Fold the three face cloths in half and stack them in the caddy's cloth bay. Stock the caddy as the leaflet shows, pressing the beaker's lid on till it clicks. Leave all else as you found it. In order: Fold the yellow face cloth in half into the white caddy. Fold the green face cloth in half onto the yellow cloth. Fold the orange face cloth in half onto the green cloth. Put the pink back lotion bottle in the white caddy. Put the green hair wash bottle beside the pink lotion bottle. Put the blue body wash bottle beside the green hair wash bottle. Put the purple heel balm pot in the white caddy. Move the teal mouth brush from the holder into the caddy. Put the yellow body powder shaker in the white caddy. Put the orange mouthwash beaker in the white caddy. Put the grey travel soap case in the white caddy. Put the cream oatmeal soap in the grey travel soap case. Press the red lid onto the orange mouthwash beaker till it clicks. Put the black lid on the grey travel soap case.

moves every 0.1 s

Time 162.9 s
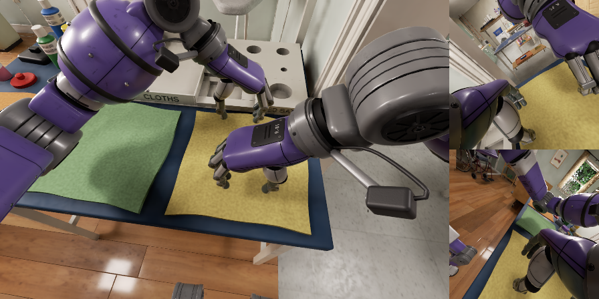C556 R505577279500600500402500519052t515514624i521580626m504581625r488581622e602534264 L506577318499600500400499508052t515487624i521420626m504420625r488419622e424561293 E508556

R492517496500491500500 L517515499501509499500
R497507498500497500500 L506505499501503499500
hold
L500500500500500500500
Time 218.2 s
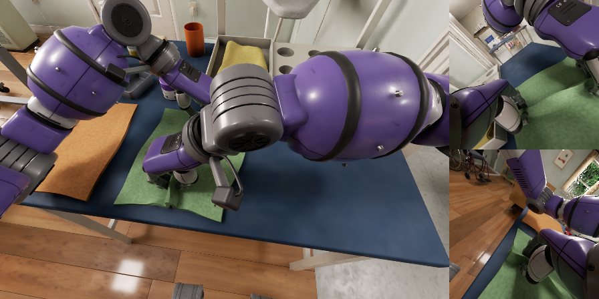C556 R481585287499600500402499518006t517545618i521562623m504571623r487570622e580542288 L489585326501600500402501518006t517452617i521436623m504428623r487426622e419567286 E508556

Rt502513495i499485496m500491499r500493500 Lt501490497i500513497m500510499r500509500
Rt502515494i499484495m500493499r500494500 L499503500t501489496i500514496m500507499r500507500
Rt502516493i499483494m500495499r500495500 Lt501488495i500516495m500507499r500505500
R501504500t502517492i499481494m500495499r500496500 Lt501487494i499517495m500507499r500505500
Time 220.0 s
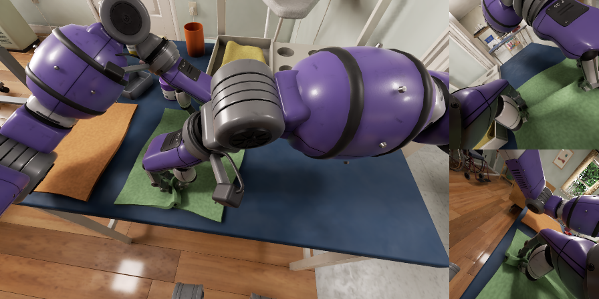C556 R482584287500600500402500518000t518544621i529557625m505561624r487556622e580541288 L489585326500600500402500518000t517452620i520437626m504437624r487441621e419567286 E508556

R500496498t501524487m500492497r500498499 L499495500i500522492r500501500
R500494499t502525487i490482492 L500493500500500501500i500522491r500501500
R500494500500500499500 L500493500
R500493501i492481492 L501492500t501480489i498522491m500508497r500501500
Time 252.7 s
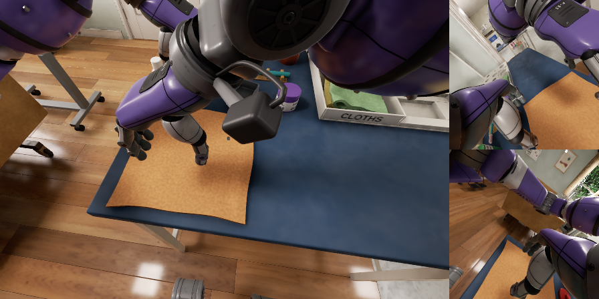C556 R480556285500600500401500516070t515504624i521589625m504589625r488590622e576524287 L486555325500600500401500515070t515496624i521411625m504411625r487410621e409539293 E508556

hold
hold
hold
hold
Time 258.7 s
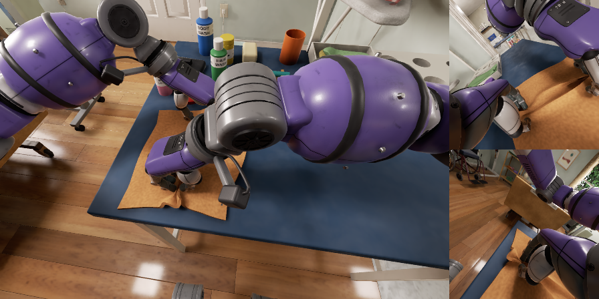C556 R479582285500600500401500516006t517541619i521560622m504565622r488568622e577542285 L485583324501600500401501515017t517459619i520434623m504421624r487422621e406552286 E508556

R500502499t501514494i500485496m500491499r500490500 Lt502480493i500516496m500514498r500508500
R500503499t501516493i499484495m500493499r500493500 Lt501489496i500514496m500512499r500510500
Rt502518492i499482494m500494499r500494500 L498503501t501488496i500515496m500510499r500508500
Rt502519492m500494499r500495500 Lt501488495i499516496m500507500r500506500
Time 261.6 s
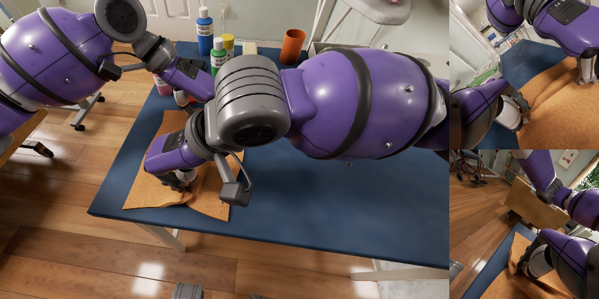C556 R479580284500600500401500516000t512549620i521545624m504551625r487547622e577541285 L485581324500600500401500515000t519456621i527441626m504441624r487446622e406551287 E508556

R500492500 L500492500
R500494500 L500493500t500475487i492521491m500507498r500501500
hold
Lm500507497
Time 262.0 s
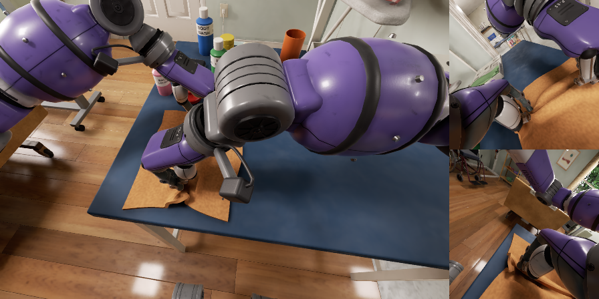C556 R479578284500600500401500515000t512549620i521545624m504552625r487547622e577539285 L485578324500600500401500515000t518455621i530444626m504442624r487446622e406550287 E508556

Lt501474486m500507497r500501500
R500500500 L500500500
hold
Rt507523488 Lr500501500
Rt506516492i498488494m500494497r500504500 L500499500i490519492m501508497
Rt503492502i500508501m500512501r499518502 L500497500
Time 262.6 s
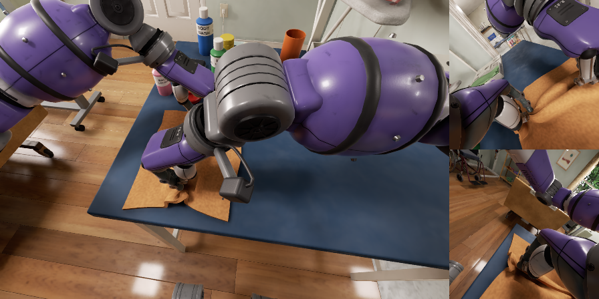C556 R479578284500600500401500516000t512549620i521546624m504552625r487548622e577539285 L485578324500600500401500515000t515453621i526444626m504442624r487448622e406550287 E508556

Rt503471504i501531503m499525502r499533502 L500496500i493521490
R500499501t502464505i502535501m499527501r499531499 L500496500t507478488i500526489r500501500
Rt502467503i500527500m501517499r501519498 L500496500m502509496
Ri499513498m501511498r502508498 L501495500t505484491i498518491
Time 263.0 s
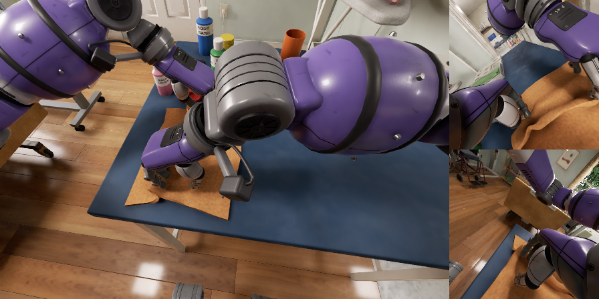C556 R479577285500600500401500516047t514517625i523579626m503578626r486582622e577539285 L485576324500600500401500515000t513446618i521450624m504444624r487449622e406549288 E508556

R500500500m501506499r501503499 L501495500m501507497
L500496500
hold
Lt506483490
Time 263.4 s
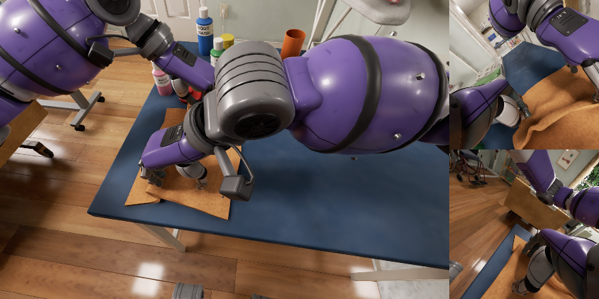C556 R479577285500600500401500516059t515510625i521584625m504584625r487585621e577539285 L485574324500600500401500515000t513446618i521451624m504444624r487449622e407549288 E508556

L500500500
R496498502 L499499499t505484491i498514493
R492495504 L497497497t503492495i499509496m500504498
R489493504 L495496495t502500499i500504499m500502499
R488493505 L495496495t501508502i500500501m500499500
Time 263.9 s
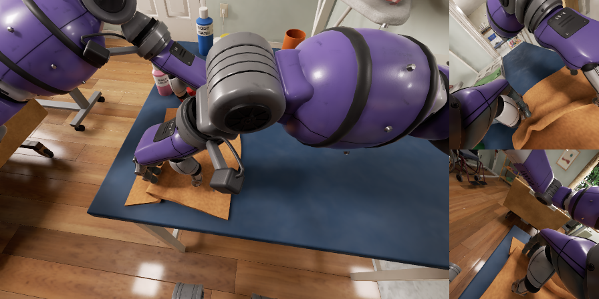C556 R476576286500600499401500515059t515510625i521584625m504584625r487585621e574538287 L484573323500600500401500515000t513446618i523451624m503444624r487449622e405548287 E508556

R488493505 L495496495t500512503i500498502m500498501
R489493505 L495496496i500498501
R489493505501500500500 L495496495t500515504i501498501m500499501
R488493505 L495496495t501508502m500504500
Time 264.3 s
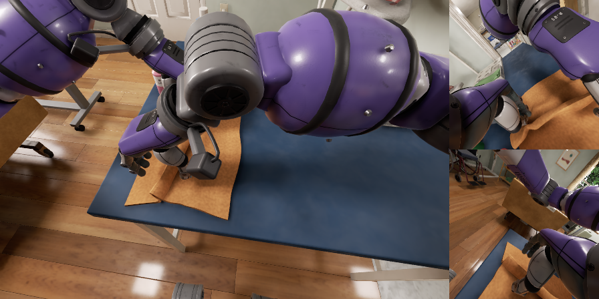C556 R472573288500600500401500515059t515510625i521584625m504584625r487585621e569536289 L482572321500600500401500515000t512458621i523450626m503442625r487449622e403547286 E508556

R492496504 L496497497t501505501
Lt501502501i499499500m501505500
R500500500 Li499501500m501505500
Lt501501501
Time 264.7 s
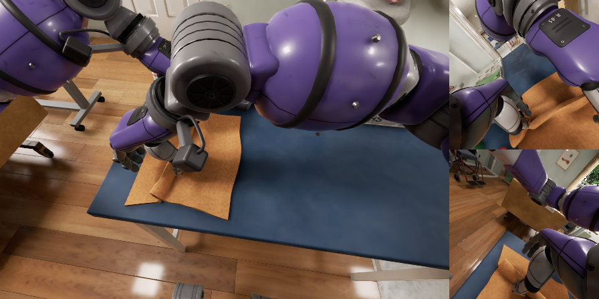C556 R470572289500600500401500515059t515510625i521584625m504584625r487585621e567536290 L481571320500600500401500515001t513463623i523449626m504447625r487449622e402547285 E508556

Lt501499501i499501500m500502500
hold
Lt501500501i499498500
Lt501513503i501478503m499490502r500497501
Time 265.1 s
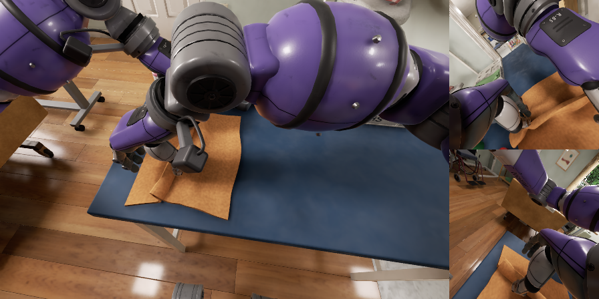C556 R470572289500600500401500515059t515510625i521584625m504584625r487585621e567536290 L481571320500600500401500515000t514463624i522450626m504449625r487449622e402547285 E508556

Lt500537502i501451500m499466503r498480503
Lt499557492i501432488m499438494r497449499
Lt501556482i499443481m501433482r497433486
Lt500538481i498466481m501458482r501444480
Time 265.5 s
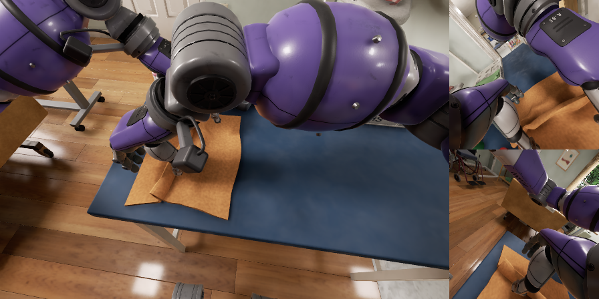C556 R470572289500600500401500515059t515510625i521584625m504584625r487585621e567536289 L481571320500600500401500515096t515518620i522385619m503390622r484401622e402547285 E508556

Lt500518488i499486489r504469483
Lt500506495i500494494m500494494
Lt500503497m500496497r502496497
Rt500499500i500502500
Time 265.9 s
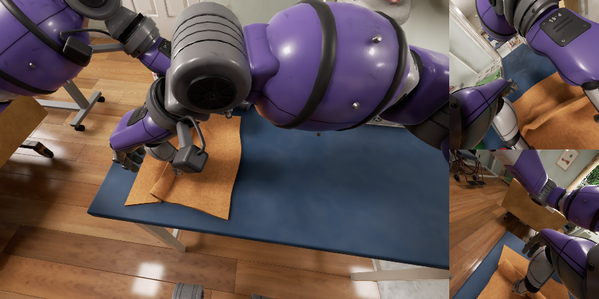C556 R470572289500600500401500515059t515510625i521584625m504584625r487585621e567536289 L481571320500600500401500515096t515536607i521371607m504371608r488370605e402547285 E508556

Rt500490500i500512499m500506500r500502500 Lt500501499
Rt499475497i500526494m500520497r500513498
Rt499465489i500535487m500532491r500529493
Rt502468485i500531485m500537485r500533489
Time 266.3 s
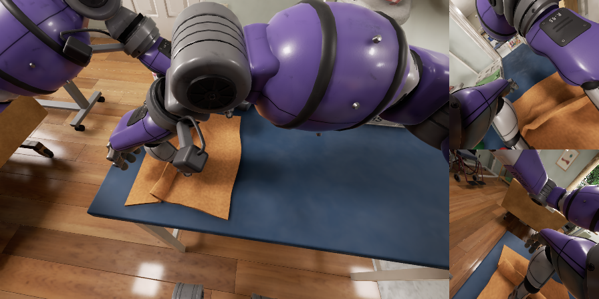C556 R470572289500600500401500515096t514486622i521609619m504603622r487599619e567536289 L481571320500600500401500515096t515537606i521370607m504370608r488369605e402547285 E508556

Rt500478484i500521487m500524488r500530487
Rt500489490i500510493m500514491r501516491
Rr500510493
hold
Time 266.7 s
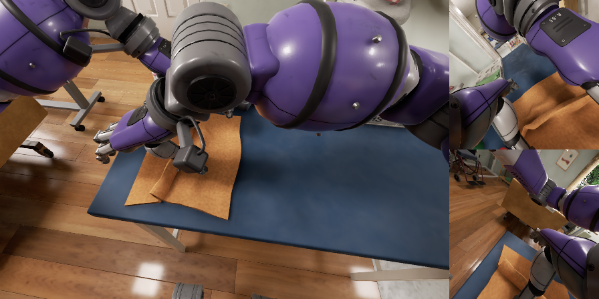C556 R470572289500600500401500515096t515464607i521630607m504629609r488628606e567536289 L481571320500600500401500515096t515537606i521370607m504370608r488369605e402547285 E508556

Rt500504504i500496504m500495505r500495504 Lt500496504i500504504m500504504r500505504
Rt500510508i500490508m500489509r500489510 L500501500t500490509i500510509m500510509r500510509
R500500501t500512509i500488510m500488509r500489509 Lt500488509i500511510m500512510r500512510
Rt500510507i500487509m500488509r500489508 Lt500490507i500512509m500513509r500512509
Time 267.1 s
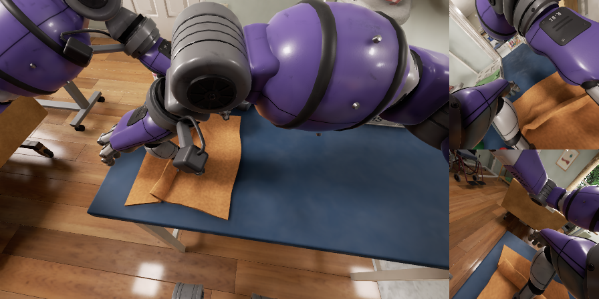C556 R470572289500600500401500515096t515472614i521621614m504620616r487621613e567536289 L481571320500600500401500515096t515528614i521378614m504378616r488378612e402547285 E508556

Rt501506504i500488508m500489508r500487508 Lt500493504i500514509m500513508r500513508
Rt500504502i500487507m500488506r500488506 Li500514508m500513507r500513506
Rt500503502i500488506m500487504r500488504 Lt500496502i500514506m500512504r499513504
Rt500505503i500488504m500488502r500488501 Lt500496503i500514503m500512502r499511502
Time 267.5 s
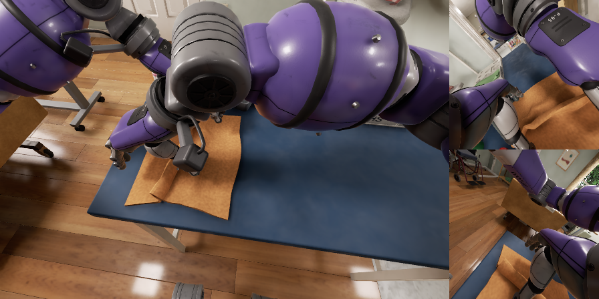C556 R470572289500600500401500515096t515480618i521606624m504606625r488606621e567536289 L481571320500600500401500515096t515520619i521395625m504394625r488394621e402547285 E508556

Rt500507504i500490501m500490500r500488500 Lt500493504i500512501m500511500r500510501
Rt500508504i500491500m500488500r500488500 Lt500492504i500508499m500512500r500512500
Rt500510504i500489500m500488500r500487500 Lt500488504i500508499m500512500r500512500
Rt500512502i500487500m500488500r500487500 Lt500487502i500503500m500505500r500504500
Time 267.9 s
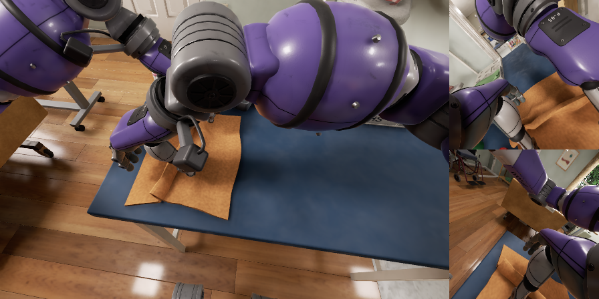C556 R470572289500600500401500515088t515488623i521592625m504590625r488590621e567536289 L481571320500600500401500515087t515511623i521410625m504410625r487409622e402547285 E508556

Rt500510501i500488500m500488500r500490500 Lt500490501i500505500m500505500r500505500
Rt500510500i500495500m500495500 Lt500490500r500503500
Rt500511500i500495500m500496500 Lt500489500
Rt500512500m500498500r500499500 Lt500493501i500504500m500503500
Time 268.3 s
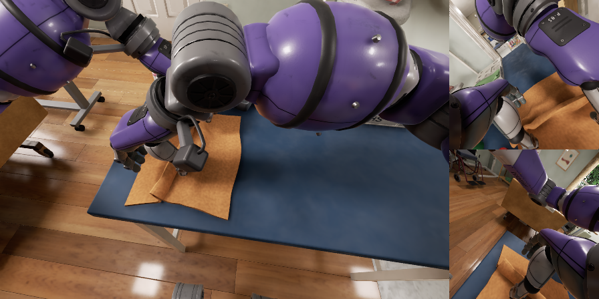C556 R470572289500600500401500515063t515503625i521581625m504581625r488580621e567536289 L481571320500600500401500515068t515497625i521414625m504414625r487414622e402547285 E508556

Rt500511500 Lt500501500i500501500m500501500
Rt500502500i500498500m500498500 Lt500498500i500499500
Rt501510499i500493499m500496499 Lt500491500i500504500m500502500
Rt500503500i500501500m500501500 Lt500502500i500499500m500499500
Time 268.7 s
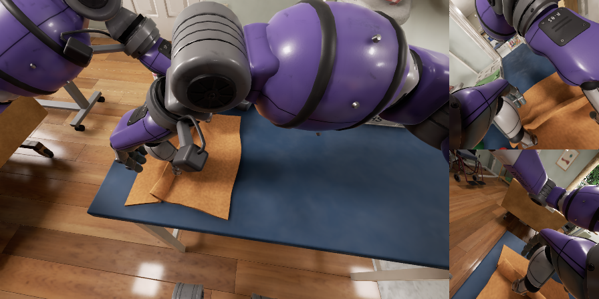C556 R470572289500600500401500515050t515512624i521576625m504577625r488579621e567536289 L481571320500600500401500515061t515492625i521416625m504416625r487414622e402547285 E508556

Rt500507500i500498500m500499500 Lt500500499
Rt500499500i500504500m500502500 Lt500502499
Rt500499500i500502500m500501500
R500501500
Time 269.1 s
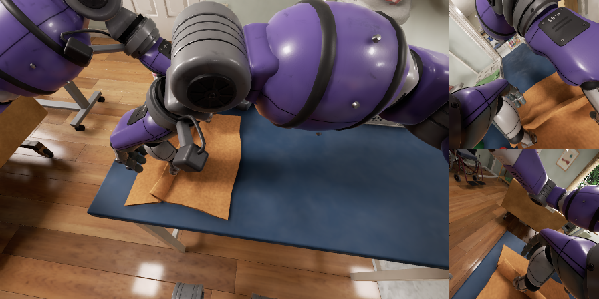C556 R470572289500600500401500515047t515516624i521578625m504578625r488579621e567536289 L481571320500600500401500515062t515492624i521415625m504415625r487414622e402547285 E508556

L500501500
R500501500
L500502500
R500501500
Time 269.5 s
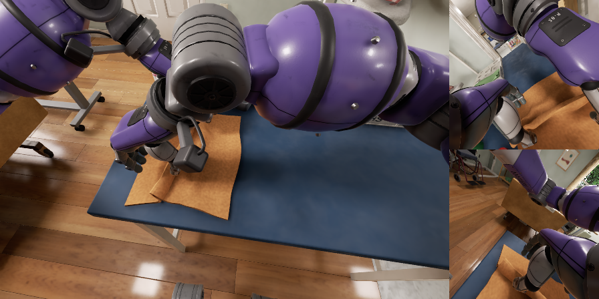C556 R470572289500600500401500515048t515515624i521578625m504579625r488579621e567536289 L481572320500600500401500515062t515492624i521415625m504415625r487414622e402547285 E508556

L500501500
R500501500 L500501500
hold
R500501500 L500501500
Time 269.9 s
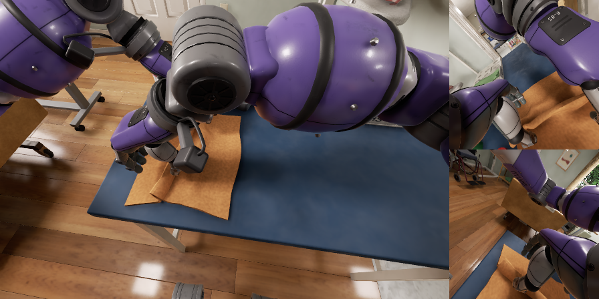C556 R470572289500600500401500515048t515515624i521578625m504579625r488579621e567536289 L481572320500600500401500515062t515492624i521415625m504415625r487414622e402548285 E508556

L500501500
R500501500
L500501500
R500501500 L500501500
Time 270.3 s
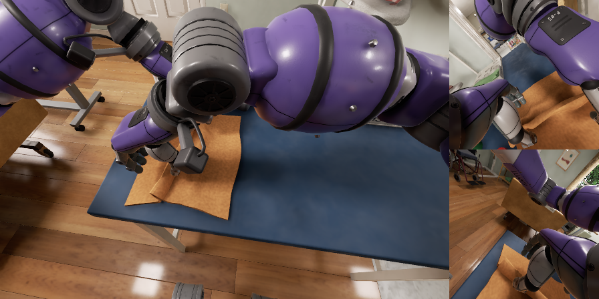C556 R470573289500600500401500515048t515515624i521578625m504579625r488579621e567536289 L481573320500600500401500515062t515492624i521415625m504415625r487414622e402548285 E508556

L500501500
R500501500 L500501500
R500502500 L500502500
R500504500 L500505500
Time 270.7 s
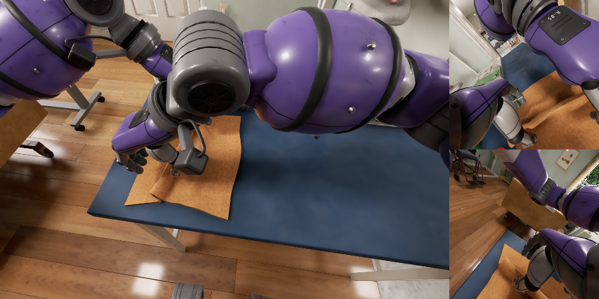C556 R470573289500600500401500515048t515515624i521578625m504579625r488579621e567537289 L481573320500600500401500515062t515492624i521415625m504415625r487414622e402548285 E508556

R500506500 L500507500
R500507500 L500507500
R500507501 L500507500
R500507501 L500507500
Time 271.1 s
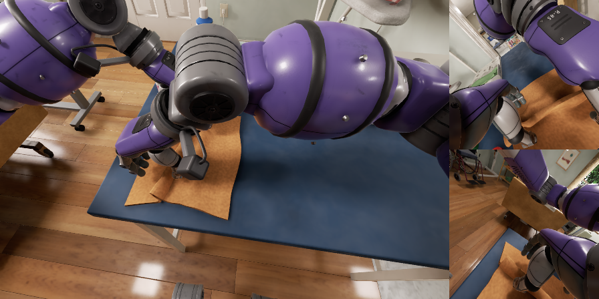C556 R469576289500600500401500515048t515515624i521578625m504579625r488579621e567538289 L481576320500600500401500515062t515492624i521415625m504415625r487414622e402549284 E508556

R500507500 L500507500
R500507500 L500507500
R500506500 L500506500
R500504500
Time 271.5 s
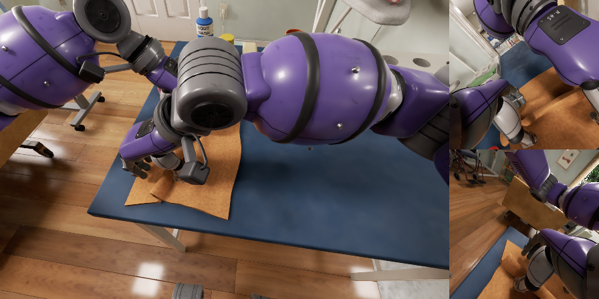C556 R469579289500600500401500515048t515515624i521578625m504579625r488579621e567540289 L481579320500600500401500515062t515492624i521415625m504415625r487414622e402550284 E508556

L500501500
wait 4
R500501500 L500501500
R500502500 L500502500
R500502500 L500503500
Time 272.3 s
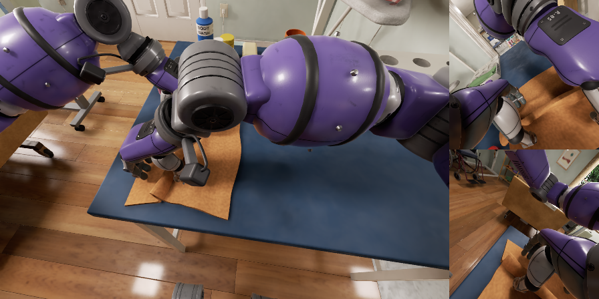C556 R469579289500600500401500515048t515515624i521578625m504579625r488579621e567541288 L481579320500600500401500515062t515492624i521415625m504415625r487414622e402551283 E508556

R500502500 L500503500
R500503500 L500503500
R500503500 L500503500
R500503500 L500503500
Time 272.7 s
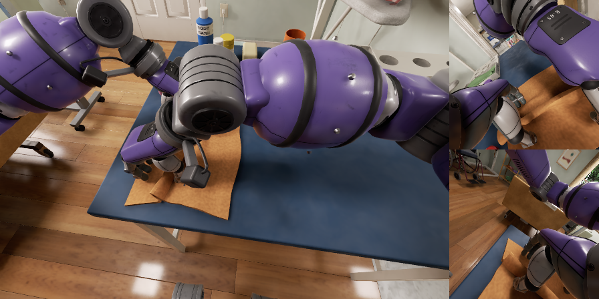C556 R469580289500600500401500515048t515515624i521578625m504579625r488579621e567541288 L481581320500600500401500515062t515492624i521415625m504415625r487414622e402551283 E508556

R500503500 L500503500
R500503500 L500503500
R500503500 L500503500
R500503500 L500503500
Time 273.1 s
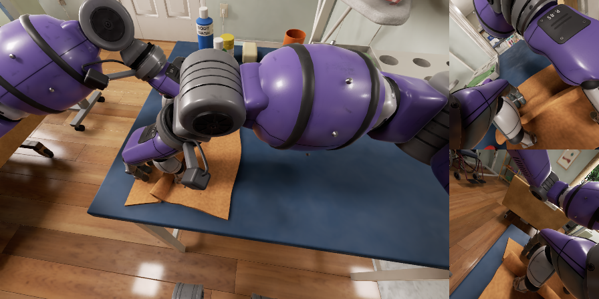C556 R469581289500600500401500515048t515515624i521578625m504579625r488579621e567542288 L481582320500600500401500515062t515492624i521415625m504415625r487414622e402552283 E508556

R500503500 L500503500
L500504500
L500503500
hold
R501503500
hold
Rm500500501 Li500499500
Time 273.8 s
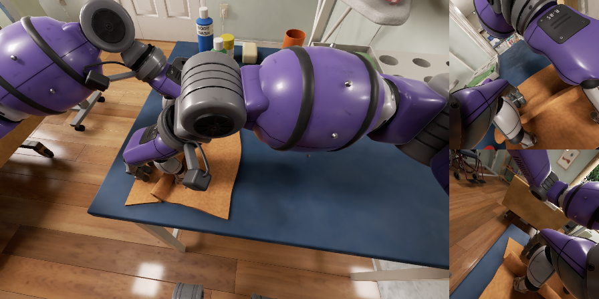C556 R469582289500600501401500515048t515515624i521578625m504579625r488579621e568542288 L481582320500600500401500515062t515492625i521415625m504415625r487414622e402552283 E508556

Rm500500501 Lt500499501
Ri499501501 Lm500499501
Rt500498500i499502500m500502500r500501500 Lt500500501i500498500m500497501r500499500
Rt500491500i499509500m500509500r500507500 Lt500507500i500491500m500491500r500493500
Rt500484500i500516500m500516500r500512500 Lt500515499i500484499m500483499r500488500
R500502500t500476499i500524499m500524500r500515500 Lt500523497i500479498m500475499r500485500
Rt500475497i500525497m500525498r500513500 Lt501525495i499483497m500476498r500487500
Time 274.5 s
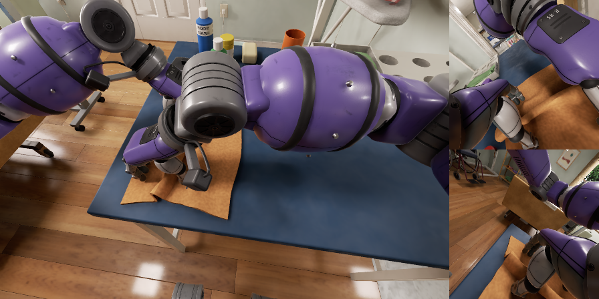C556 R470582289500600500401500516073t515503625i521591626m504591625r488591622e568542288 L481582320500600500401500515087t515502625i521399625m504401625r487402622e402552283 E508556

Rt500480496i500520495m501521497r500509500 L499502500t501520493i499488495m500481497
Rt500488497i500511497r500504500 Lt501510495i500499499
Rt500491497i500509496m500506499 L500502500t500497501i501504502m500499500r500503500
R500501500t500514503i500493502m500491502 Lt499484506i501508503m500510502
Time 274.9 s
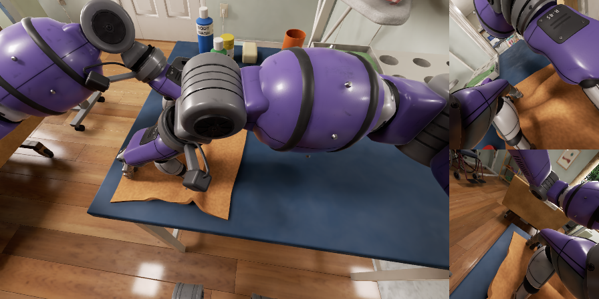C556 R470582289500600500401500516096t515482621i521612621m504610623r488600622e568542288 L481583320500600500401500515096t516520619i521393624m504384623r487395622e402552283 E508556

R500502500t501532505i500481505m500484502 L500502500t500471508i500513504m500515503
Rt501541504i500476506m500481502 L500503500t500496502i500502501m500508502r500497500
R500503500t501537502i500478505m500479501r500498500 Lt500493502i500504501m500505501r500501500
Rt501528501r500494500 L499504500t500485503i500508502m500506501
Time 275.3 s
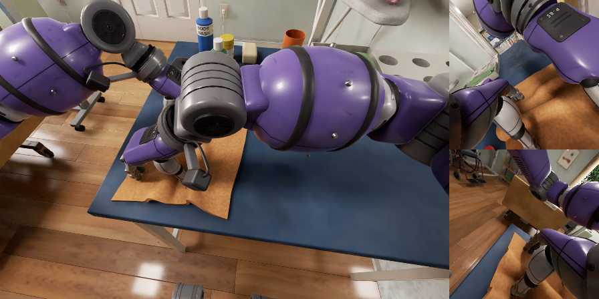C556 R470582289500600501401500515070t514508626i520593627m504592625r488599622e567542288 L481582320500600500401500515096t515507624i521399626m504393625r487396622e402552283 E508556

Rt502518499i500489501m500490500r500490500 Lt500482503i500510502m500508501r500506500
R500505501t501505499i500495500m500498500 Lt500489502i500506501m500506501
Rt501497499i500500499m500501500 Lt500496501i500502500m500503500r500503500
Rt501494499r500497500 Lt500499500i500499499r500502500
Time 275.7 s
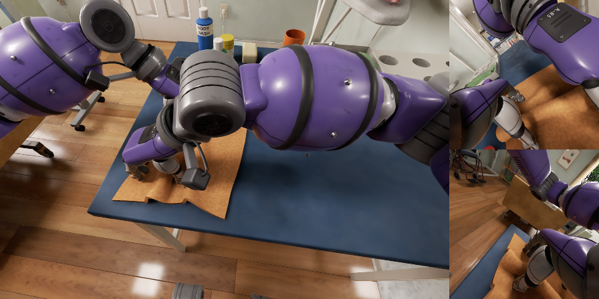C556 R469582289500600500401500515060t514513626i521590627m504585625r488590622e567542288 L481582320501600500401501515087t515502626i521404627m504398626r487402622e402552283 E508556

Rm500501500r500497500 Lt500501500i500498499m500501500
Rt501490499i500504499m500505500r500502500 Lt500504499i500494498m500497499r500497499
Rt501480497i500513497m500516499r500514499 Lt498513496i500485495m500490496r500487496
Rt501473495i501520495m500525498r500519498 Lt499521491i501479490m500486493r500480493
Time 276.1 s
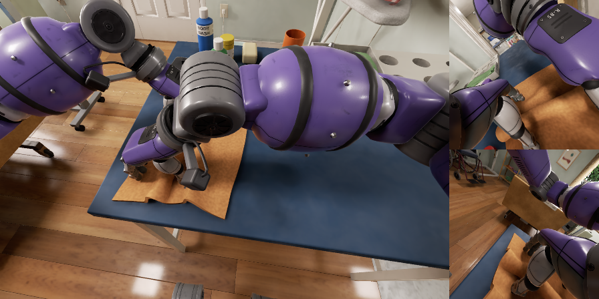C556 R469582289500600500401500515076t515503625i520597625m504593625r488597622e567542288 L481582320500600500401500515096t514507624i520399626m504392623r487394620e402552283 E508556

Rt500474494i501519494m500524497r500517497 Lt502522489i501479490m500486493r500483493
Rt500479493i501514495m500520496r500512497 Lt500518489i501484490r500489495
Rt500486494i500507497m499515496 Lt499511492i500492494
Rt500494498i500501500m499511498 Lt499502498i500498498
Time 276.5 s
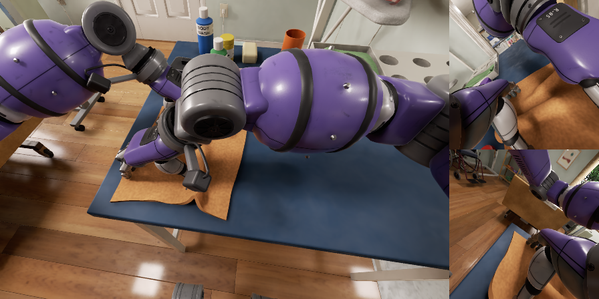C556 R469583289500600500401500516096t515478618i521614620m504616621r487612618e568543288 L481583320500600500401500515096t514530612i521379614m504381617r487380613e402552283 E508556

Rt500501500i500496501m500501500r500498502 Lt501497502i500501501
Rt500512504i500491503m500492502r500495503
Rt500520506i499488504m500488503 Li500501501
Rt500520505i499489503m500490502
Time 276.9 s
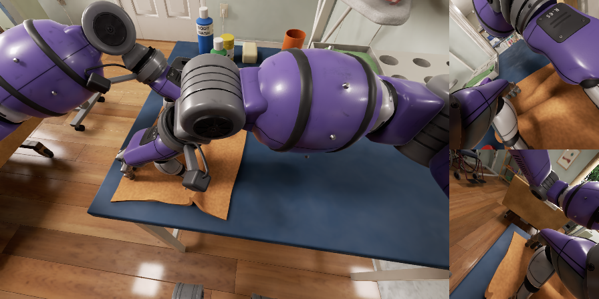C556 R469582289500600500401500515096t515490622i521605623m504611622r488607621e568543288 L481583320500600500401500515096t515526615i521380616m504381617r487380613e402552283 E508556

Rt500513503i500492503m500493502
Rt500509502i500493503m500492503r500497501 L500501500
Rt500502501i500496503m500494503r500494500 L500502500
Rt500498500i500498501m500496502 L500503500
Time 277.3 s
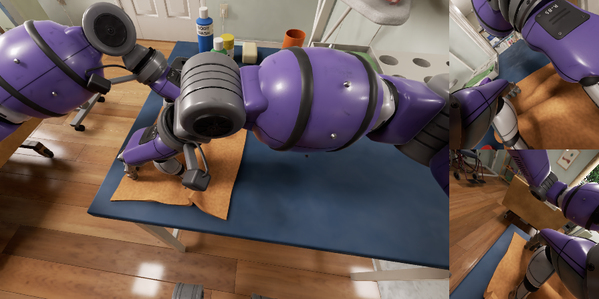C556 R469582289499600500401499515092t515496624i521601626m504606625r488603622e567542288 L481584320500600500401500515096t515526615i521381616m504381617r487380613e402552283 E508556

Rt500496499i500501500r500496500 L500503501
Rt500495500 L500503501
Rt500494499m500498500 L500504500
Rt500495499i500503499
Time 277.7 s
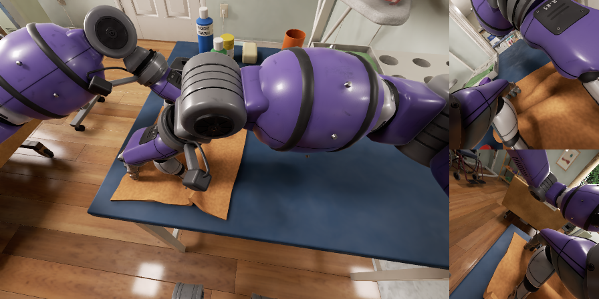C556 R469582289499600501401499515096t515491624i521600626m504606625r488600622e568543288 L481585320500600500401500515096t516526615i521381616m504381617r487380613e402553282 E508556

R501503500r500499500 Lt499500500m500499500
Rt500502501i500499499m500493500r500494500
L500503500
Rt500502501
